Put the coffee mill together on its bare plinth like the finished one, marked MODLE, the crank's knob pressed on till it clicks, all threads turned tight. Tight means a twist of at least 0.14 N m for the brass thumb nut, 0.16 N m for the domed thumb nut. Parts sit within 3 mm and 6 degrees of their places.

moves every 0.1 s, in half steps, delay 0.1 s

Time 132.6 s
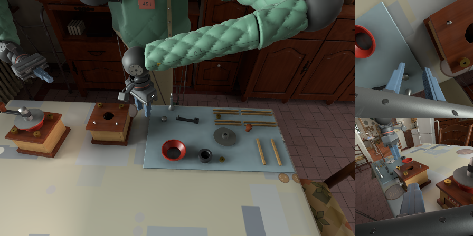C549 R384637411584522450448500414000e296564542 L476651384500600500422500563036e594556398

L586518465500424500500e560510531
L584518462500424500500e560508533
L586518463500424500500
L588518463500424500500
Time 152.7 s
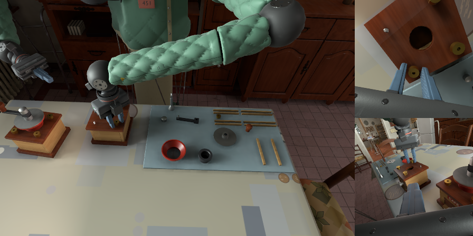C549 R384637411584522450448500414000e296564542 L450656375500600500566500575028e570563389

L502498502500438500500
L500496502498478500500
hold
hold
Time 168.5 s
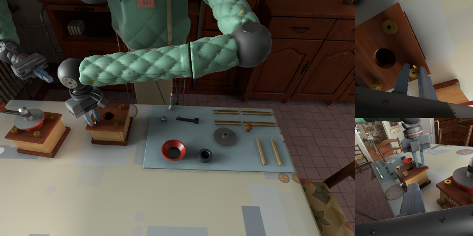C549 R384636411584522450448500414000e296563542 L429655376500600500427500431018e553577385

L500498504500608500500e490494497
Re497504490 L502498504500608500500
L502498502500606500500
L502498502500604500500
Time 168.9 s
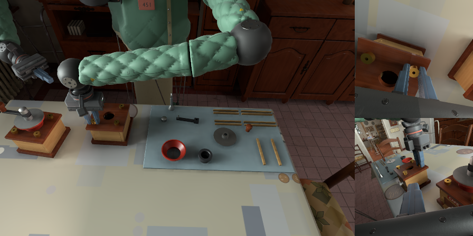C549 R384637411584522450448500414000e296564542 L429655376500600500400500505018e553575385

L502498502500606500500
L502498502500606500500e492498498
L502498502498606500500
L502496502498598500500
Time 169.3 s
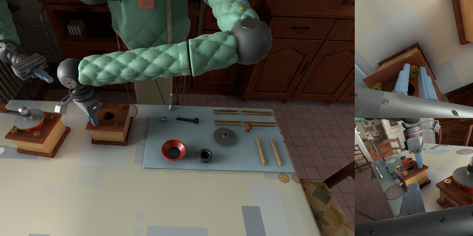C549 R384637411584522450448500414000e296564542 L429655376500600500435500576018e552575385

L502496502500564500500
hold
hold
hold
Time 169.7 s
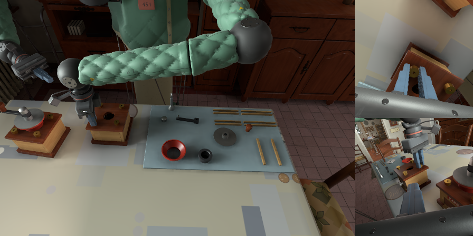C549 R384637411584522450448500414000e296564542 L429655376500600500476500597018e552575385

L502498502500454500510
L502498502500408500500
L502498502500392500500e492504498
L502496502500394500500
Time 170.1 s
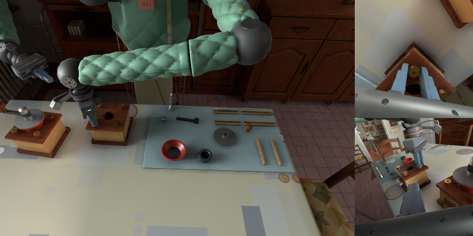C549 R384637411584522450448500414000e296564542 L429655376500600500445500583028e553576385

L502496502500392500500
L502496502500388500500
L500498504500390500500e494510500
L500498502500392500500
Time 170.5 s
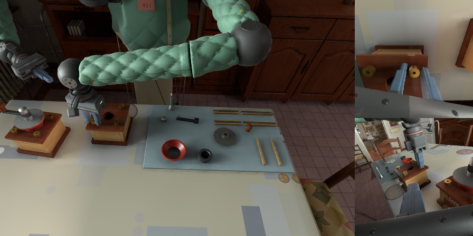C549 R384637411584522450448500414000e296564542 L429655376500600500401500516028e553577385

L502496502498392500500e492504500
L502498502500390500500
L500496502500392500500e492508498
L502498502500392500500
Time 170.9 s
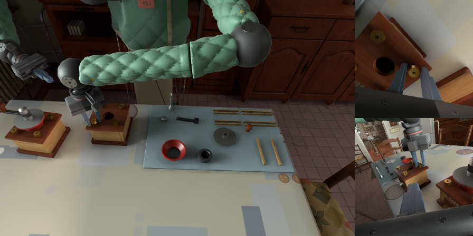C549 R384637411584522450448500414000e296564542 L429655376500600500421500438028e553578385

L502496502500390500500
L502494502500392500500e492506500
L502498504500392500500
L500498502500392500500
